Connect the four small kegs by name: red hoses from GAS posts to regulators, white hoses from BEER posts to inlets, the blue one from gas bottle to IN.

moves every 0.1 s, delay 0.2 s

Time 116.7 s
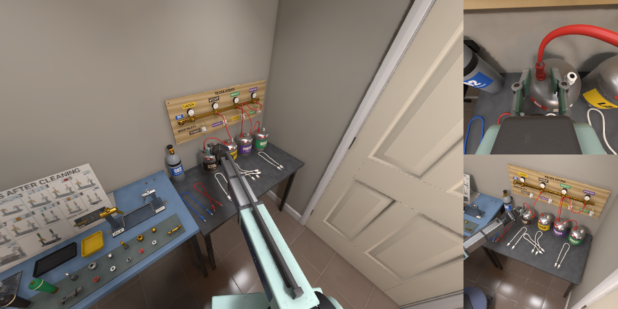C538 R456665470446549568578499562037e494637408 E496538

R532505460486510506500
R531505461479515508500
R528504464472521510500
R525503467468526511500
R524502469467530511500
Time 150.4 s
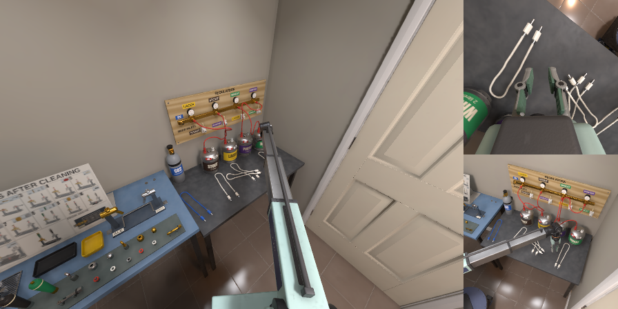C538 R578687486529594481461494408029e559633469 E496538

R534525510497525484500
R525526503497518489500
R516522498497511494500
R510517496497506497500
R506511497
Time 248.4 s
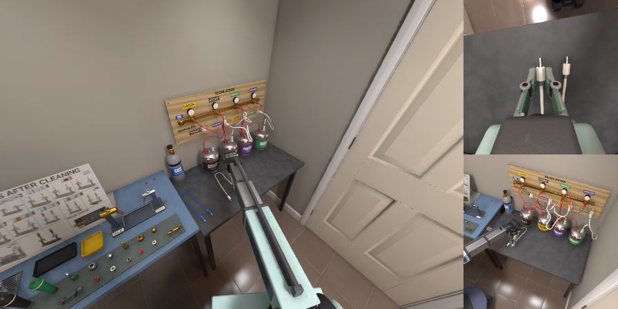C538 R509703415518594471415500448015e505647408 E496538

R498494502501492500500
R497488503503484500500
R495484503504477500500
R494478504504469500500
R493475505504464499500
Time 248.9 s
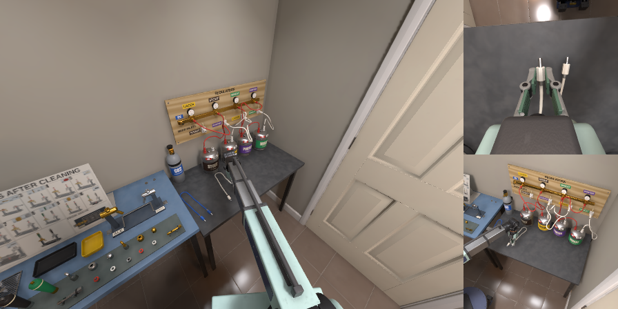C538 R509700416521595476422501438015e504645407 E496538

R493472506504461497500
R493472506504461496500
R493471506503461494500
R493472506502461492500
R492472506501461490500
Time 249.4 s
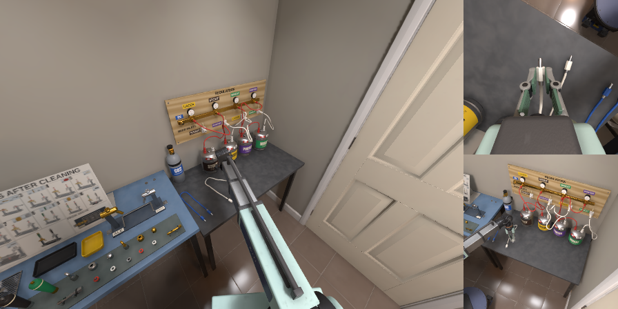C538 R506689419532595496467508406015e496635398 E496538

R492472506500462489500
R493472506499462487500
R493471506499463485500
R492468507498463484500
R490463509498464482500
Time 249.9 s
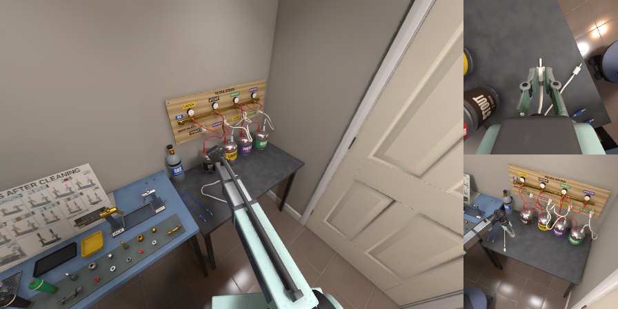C538 R502676421543588519526508404015e488627388 E496538

R488456511497465481500
R486449513497467479500
R485444515496468477500
R484441516496469476500
R483439516495470474500
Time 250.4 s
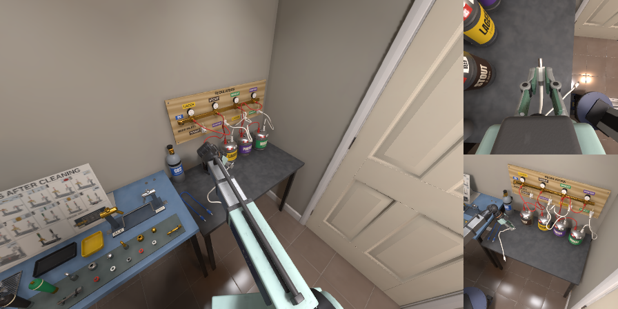C538 R497658426550576541572490431015e481618380 E496538

R483439516495471473500
R483438517495472472500
R483439516495473471500
R484440516495475469500
R483443513495476468500
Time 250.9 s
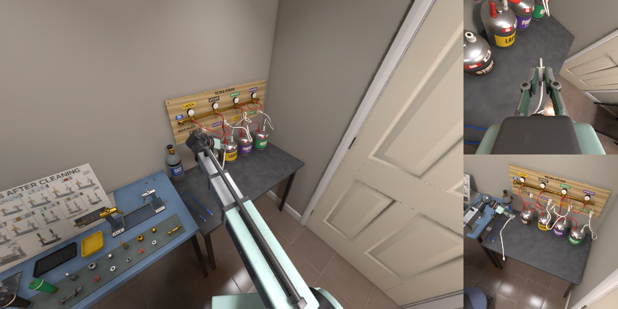C538 R490630433554559560583454470015e472603378 E496538

R482450508495478466500
R481459502495480465500
R480472495495482465500
R480484492495483466500
R484499495496486470500
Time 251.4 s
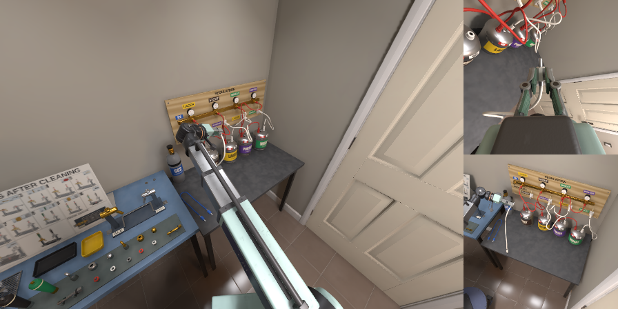C538 R482608437555537575555417501015e465593375 E496538

R488514502497490475500
R494531514498494484500
R499545525498497491500
R502554533499498496500
R502557538
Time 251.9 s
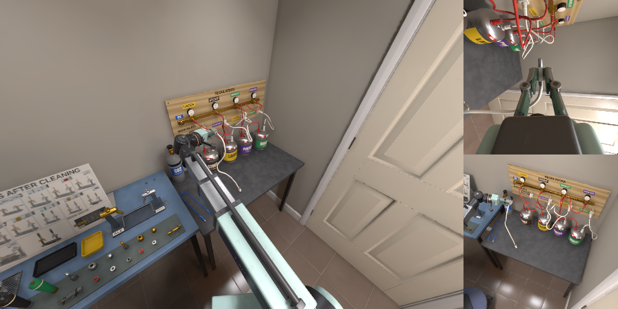C538 R476612438552520583519402512015e461603370 E496538

R496552543
R489543547
R481531551
R474521553
R471512550
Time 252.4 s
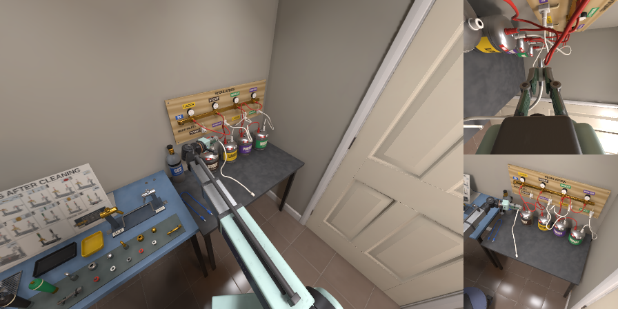C538 R475634456552519583516402512015e460623385 E496538

R472507545
R476503535
R480501527
R486500518
R491499512
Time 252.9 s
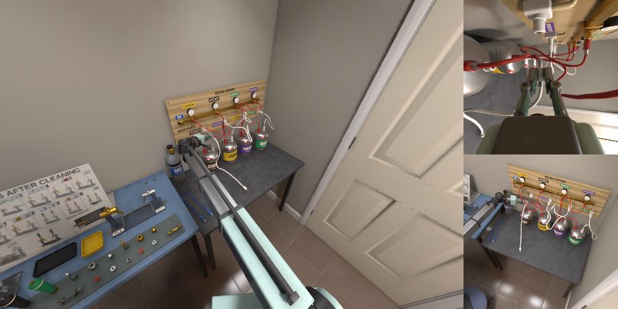C538 R463639476552519583516402513015e448628406 E496538

hold
R498500502
hold
hold
R499500501
R497500503
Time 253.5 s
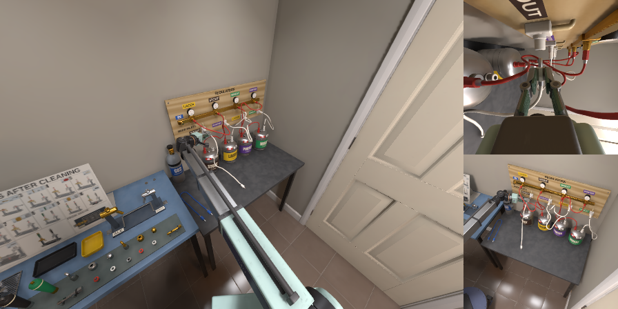C538 R460639480552519583516402513015e444628412 E496538

R496500504
R495500505
R496499505
R496499506
R496500506
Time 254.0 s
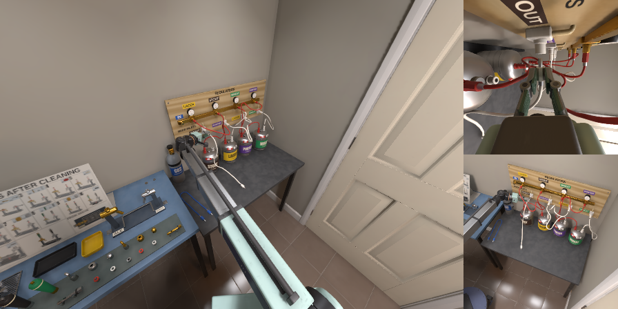C538 R459639482552519583516402513015e443628413 E496538

R495500505
R495500505
R495500505
R494501506
R493501507
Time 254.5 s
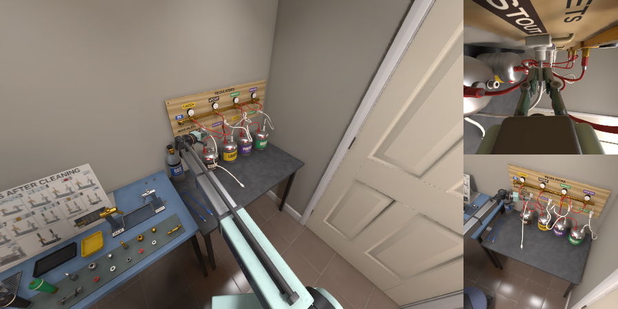C538 R457639484552519583516402513015e441628415 E496538

R492502508500498500500
R492502508
R492502508500497500500
R490503510
R489503511500496500500
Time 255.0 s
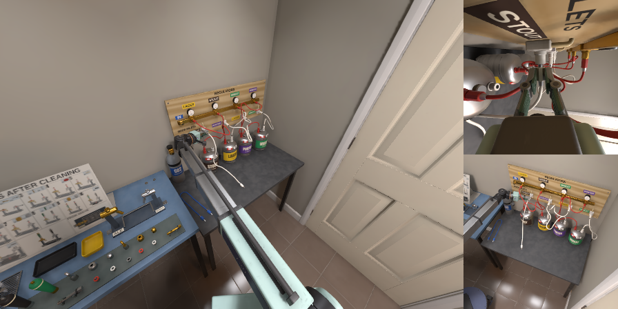C538 R456639486553519583517402512015e439629418 E496538

R488504512
R487504513
R487504513500496500500
R485505514
R484505516500495500500
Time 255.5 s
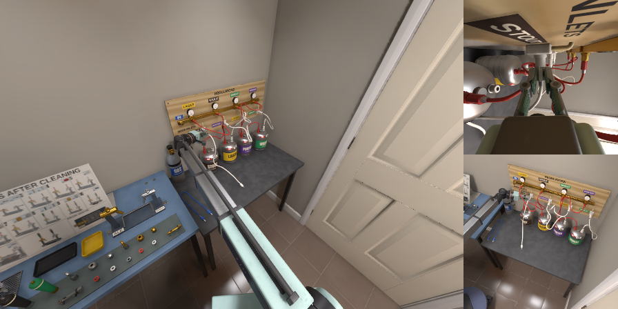C538 R455639487552519583516402512015e438629419 E496538

R498503502500500500500
hold
hold
R497503502499499500500
hold
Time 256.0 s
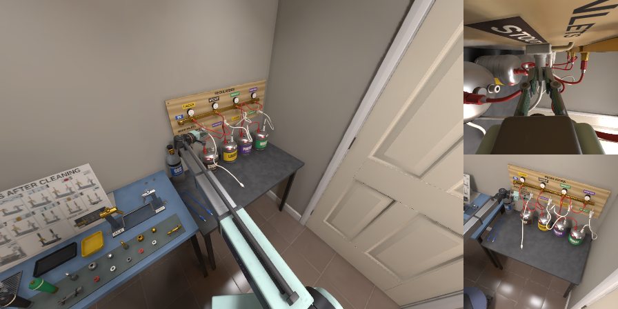C538 R455639486553519583516402512015e439629418 E496538

hold
hold
R499502500499500500500
R501500499
R502500498500500500500
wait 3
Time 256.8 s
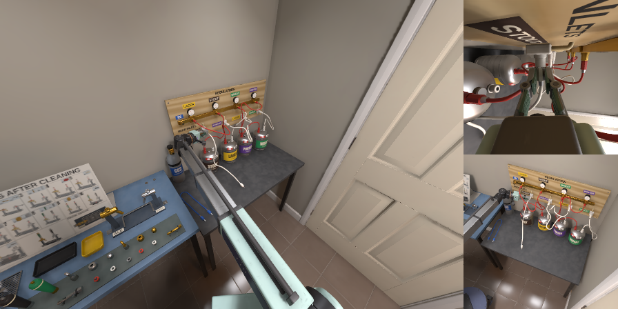C538 R456639486553519583516402512015e439629418 E496538

R500500500500500500500
hold
hold
hold
R501500500500500500521
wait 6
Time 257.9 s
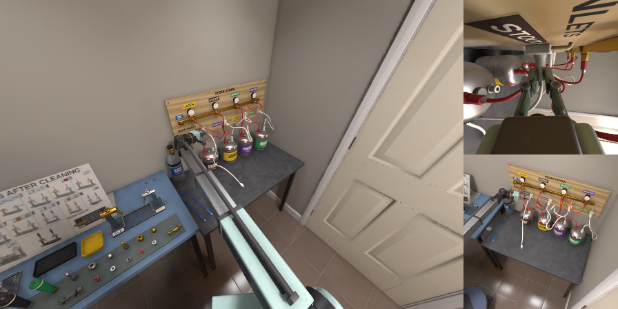C538 R456639486553519583516402512015e439629418 E496538

hold
R499499498
R498499494500501500500
R496498487
R492496478
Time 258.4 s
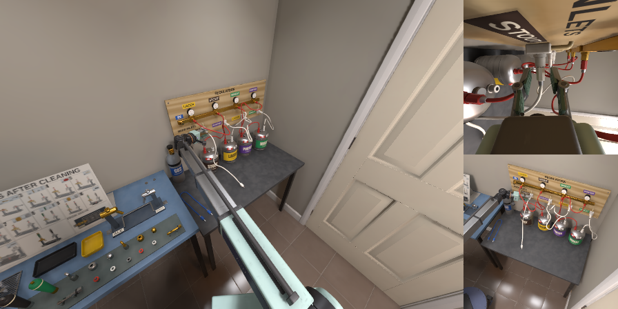C538 R456639486553519583516402512036e439629418 E496538

R489494467
R489492455
R494492445
R505493438
R516495436499500500500
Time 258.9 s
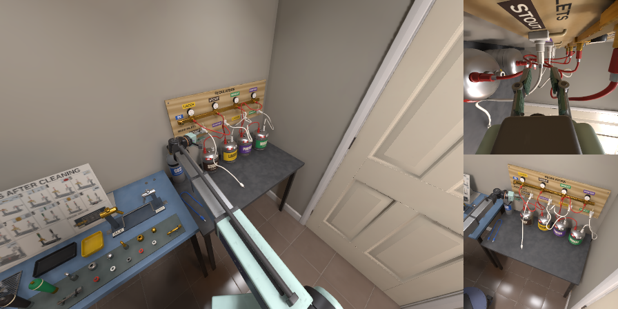C538 R452637472553519582516402512036e436627408 E496538

R527499436498500501500
R534504441497500503500
R540513448494500507500
R544523458490500511500
R548534468485500516500
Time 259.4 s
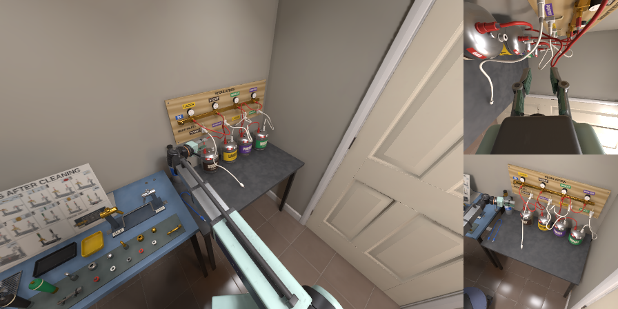C538 R461636445553522582518403514036e445625381 E496538

R550541475482500519500
R551545479480500520500
R552546480479500521500
R552546480479500521500
R553546480479501521500
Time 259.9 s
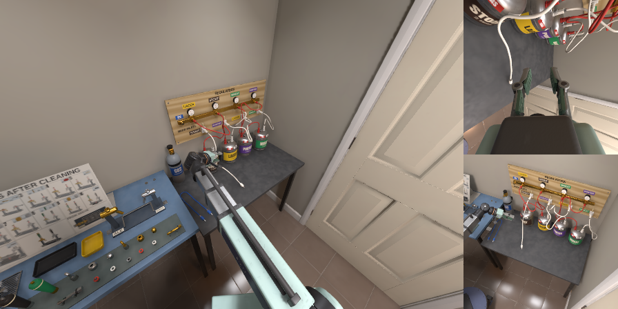C538 R483652432543553573541416536036e469623369 E496538

R552547480479501520500
R550547482479502519500
R546547485481502517500
R538545489484502514500
R528541493488501510500
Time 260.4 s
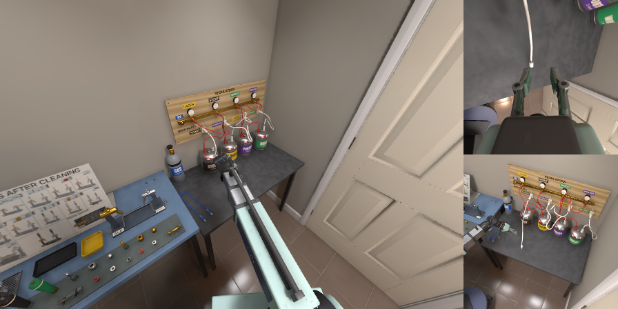C538 R506673423523583551563448557036e499626370 E496538

R518533497492501507500
R510524500
R504515502
R501508501
R500503501
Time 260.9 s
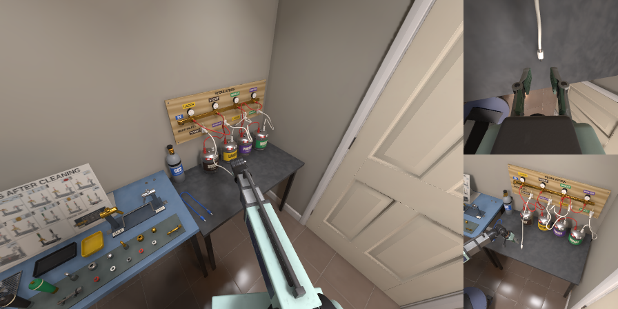C538 R516688421512592538570465562036e515635375 E496538

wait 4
R499500500
hold
hold
hold
R500503501
R501507503500499501500
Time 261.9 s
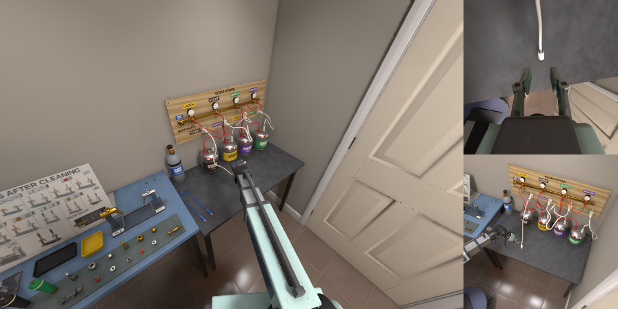C538 R516690422512592538570465562036e515636376 E496538

R503515506501498502500
R504522509502497503500
R505529511502496503500
R505532513502496503500
R505533513502496503500
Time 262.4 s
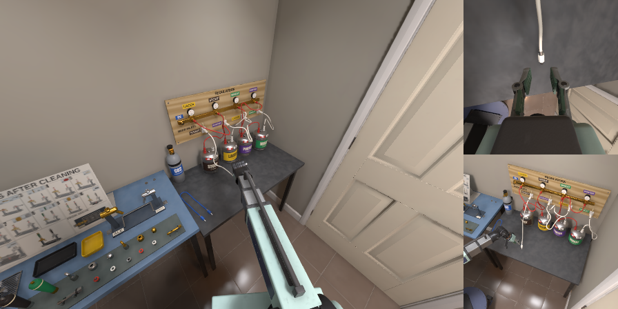C538 R517694423510591539569465563036e516640377 E496538

R504530512502497503500
R502524510
R502518508
R501512506
R501508503
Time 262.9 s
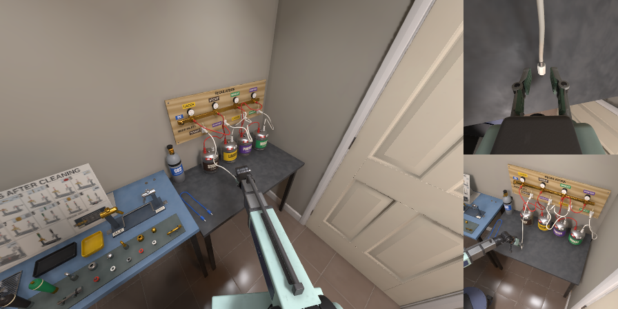C538 R518708429504591542567467566036e521652380 E496538

hold
R500502500
hold
R500500500500500500464
hold
hold
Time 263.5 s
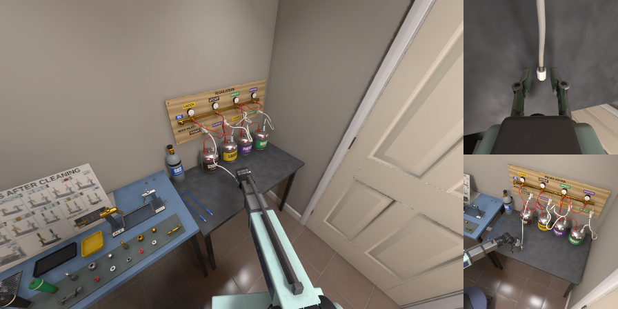C538 R519711430503591542568467566036e521655382 E496538

hold
hold
hold
R500498500
R500496500
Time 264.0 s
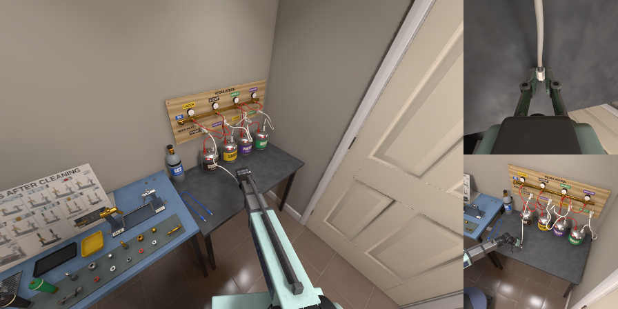C538 R519711430503591542568467566015e521655382 E496538

R500491499
R500486498
R500482498
R499479498
R499481498
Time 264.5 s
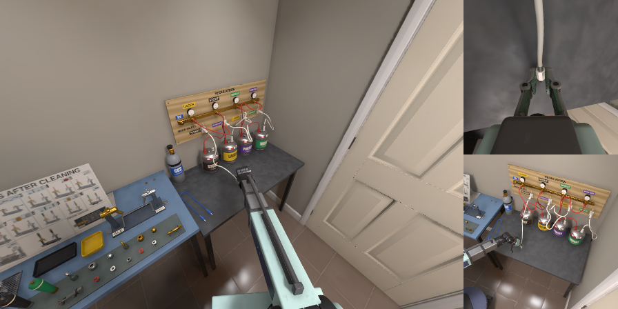C538 R519709430504591542568467566015e521653382 E496538

R499486498
R500491499
hold
hold
hold
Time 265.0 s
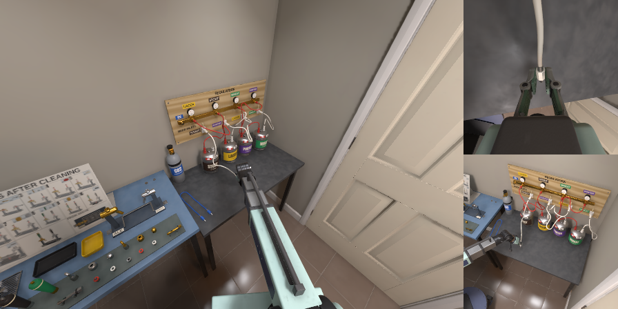C538 R519701429503591542568467566015e521647381 E496538

R496496504502500502500
R491491508504500504500
R483481516506500508500
R476473523509500512500
R468464531512500516500
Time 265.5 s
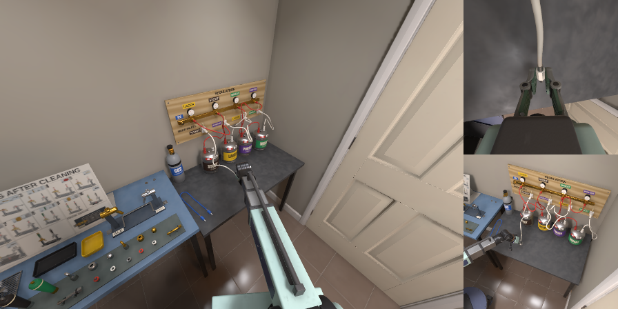C538 R517699431501589545569467565015e521646381 E496538

R462459536514500519500
R459456539514499521500
R458454540514499522500
R458455540514499522500
R458455540514499522500
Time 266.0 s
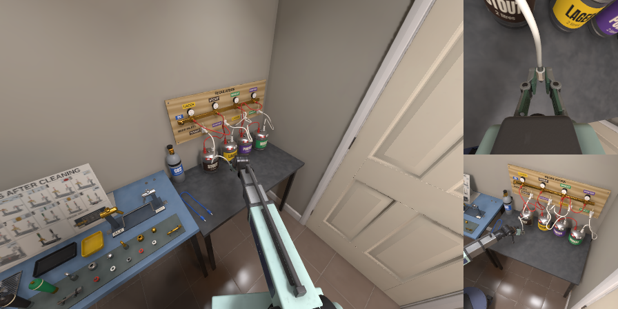C538 R502682445479577560576475560015e519638386 E496538

R459455540513498522500
R459455540513497522500
R460457539512497522500
R462462538511497521500
R466473534509497518500
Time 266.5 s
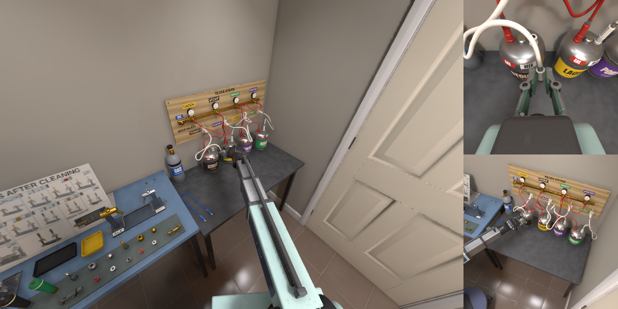C538 R483662463455553572581489558015e514632396 E496538

R471486530507498514500
R478499523
R484508517502499504500
R490511511
R494510507
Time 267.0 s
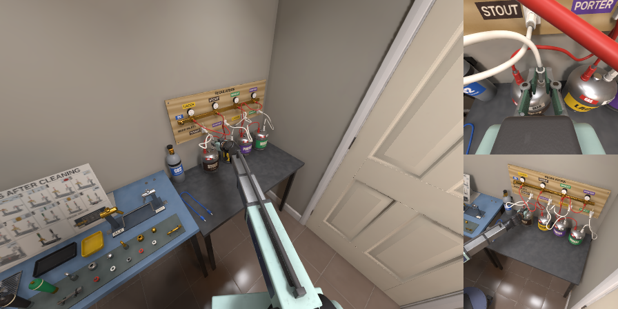C538 R470654477443534575580500560015e508634409 E496538

hold
hold
R500501501
hold
hold
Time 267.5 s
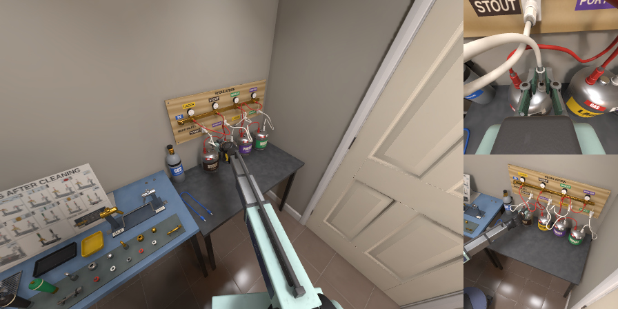C538 R468657479442533575579500561015e506638412 E496538

R500500500
hold
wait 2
R500502500
R500504500
R500506500
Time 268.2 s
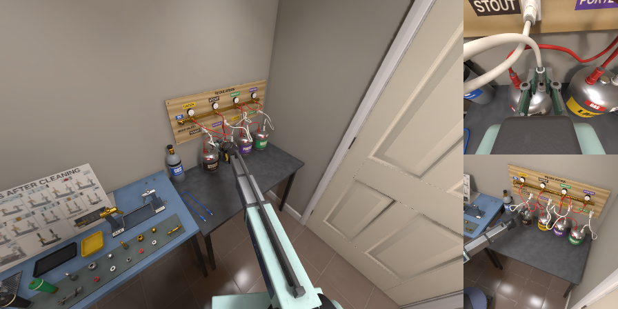C538 R468657479442533575579500561015e506638412 E496538

R500507500
R499508500
R499508500
R500507500
R500507500
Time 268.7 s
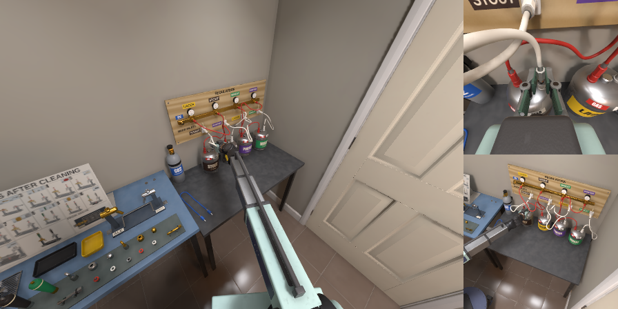C538 R468660479442533575579500561015e506640412 E496538

R500507500
R499508500
R499508500
R499509500498499499500
R499510500
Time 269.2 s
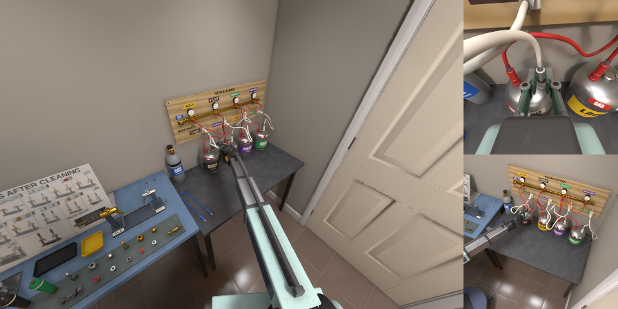C538 R468662480442532575580500561015e506642413 E496538

R499508500
R498509501
R498511501
R498512501497499498500
R497513501
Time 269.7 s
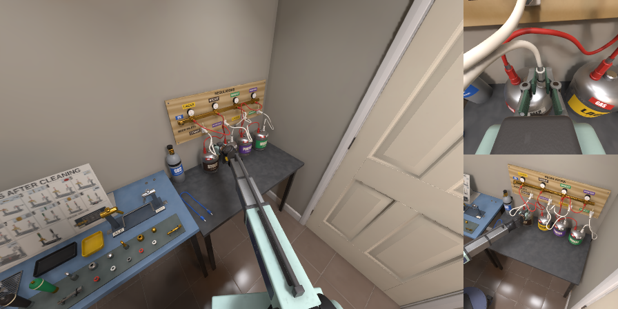C538 R468663480442532575579501561015e506644413 E496538

R497514501
R497515502
R497517502
R497519502496499498500
R497517502
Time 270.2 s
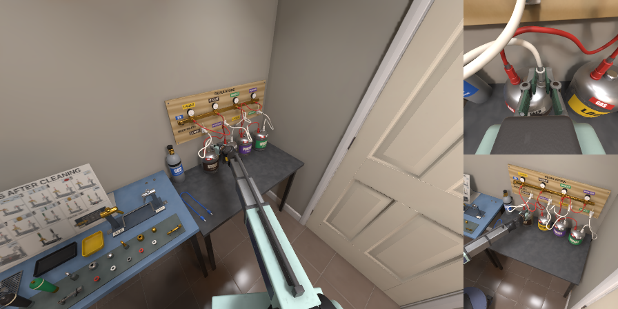C538 R467664480442532575579500561015e506644414 E496538

R496519502
R496522502
R499503503500500500500
R499503503
hold
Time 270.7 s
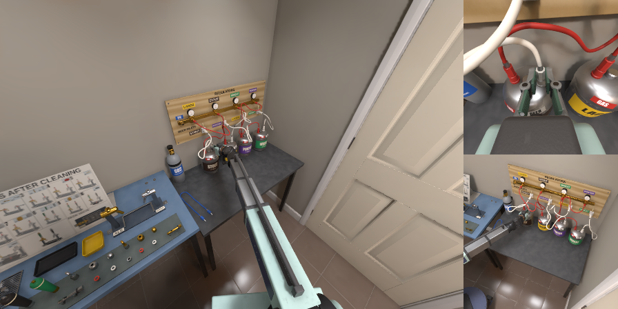C538 R467665481442532575580501561015e505645414 E496538

hold
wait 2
R499500501
R500499500
hold
hold
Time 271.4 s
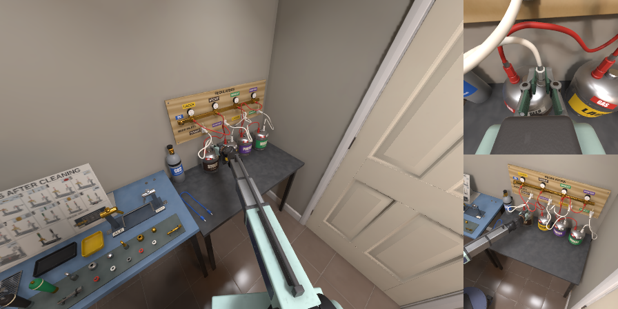C538 R468665480442532575579501561015e506645413 E496538

R500499500500500500521
hold
hold
hold
hold
hold
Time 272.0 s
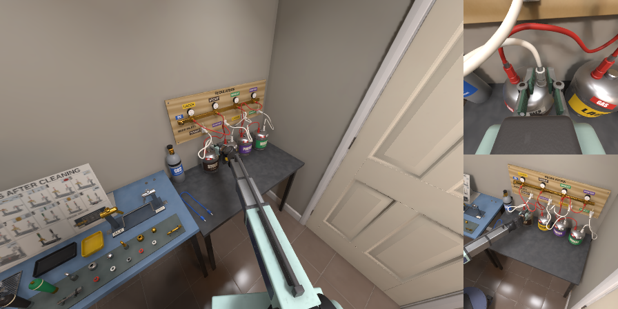C538 R468664480442532575579501561032e506644413 E496538

R502500498
R504500494
R510501486
R517502477499500500500
R525503467496502501500
R532504459492504503500
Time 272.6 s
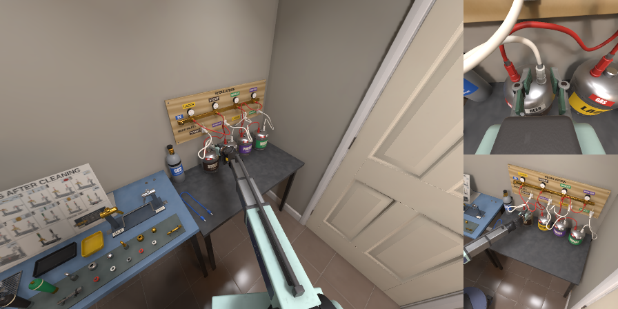C538 R469665478442532575579501561036e508644411 E496538

R535505454484507506500
R536505454476511510500
R534504455469516512500
R533503458464520513500
R531503459462524514500
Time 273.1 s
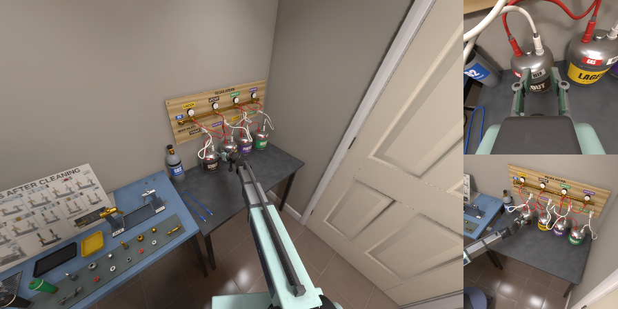C538 R482666460445541573583516553036e518641394 E496538

R528504460462527513500
R521506460463530512500
R510507461464532510500
R497510461466534508500
R484513461467536506500
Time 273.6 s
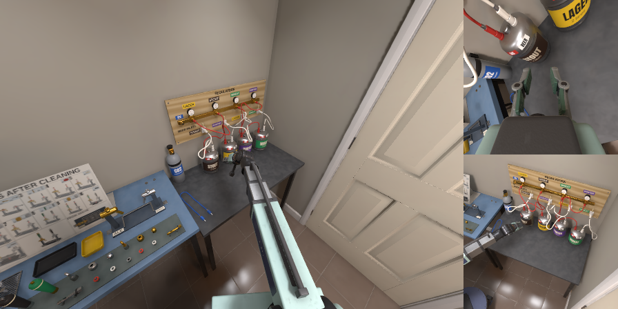C538 R496668442458568560586550503036e523629383 E496538

R476515461469538505500
R471516461471540503500
R470516461473541501500
R470517461475542498500
R470517461476543496500
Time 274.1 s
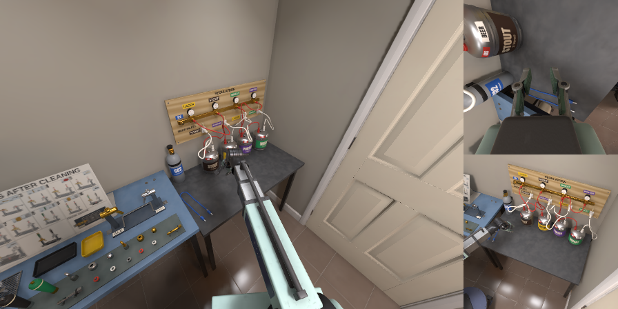C538 R490674424478590538563543436036e509624378 E496538

R470517461478544494500
R470517461481544492500
R470517461483544490500
R470517461485544487500
R470518461486544485500
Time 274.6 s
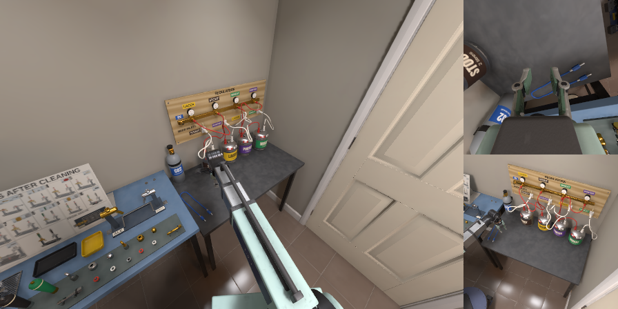C538 R476681407501599511508511401036e486626377 E496538

R473519463488541484500
R478523467491536484500
R485526473493527487500
R492527480496518491500
R497525487498510495500
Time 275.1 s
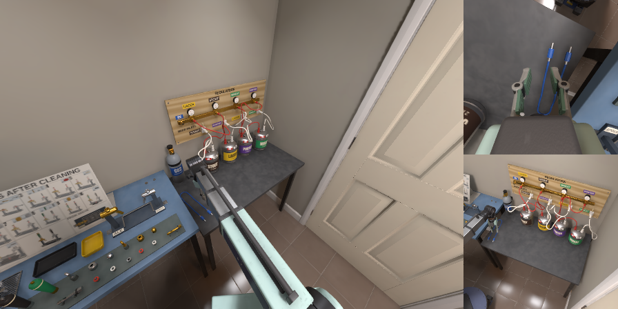C538 R464690390521596485448498415036e465634378 E496538

R500520493499505498500
R501513497
R501506499
hold
hold
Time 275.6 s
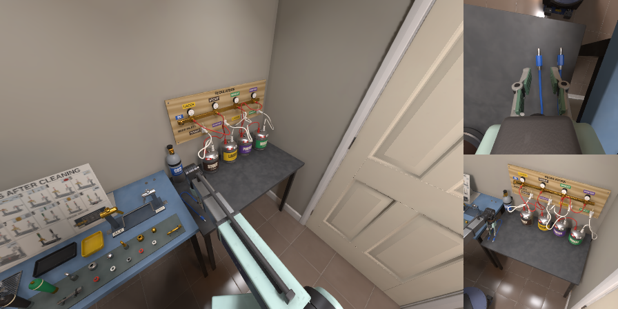C538 R462699384526594477434500425036e461644377 E496538

R501503500
R502507499
R504513498
R506518497
R508522496501500501500
